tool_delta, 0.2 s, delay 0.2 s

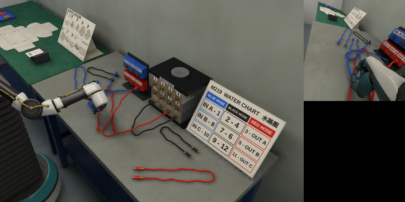R -312 1104 1245, -25 97 5, 3 -4 100, 0, tips 18 40 108, 18 56 109, 7 45 63, -11 43 56, -22 42 51. Base. Camera 2010, 1 64 77, 100 -1 0

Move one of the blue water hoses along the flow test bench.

R488488540504499501500t502519486i504482487m500500501r500500500l500500500 B500500500
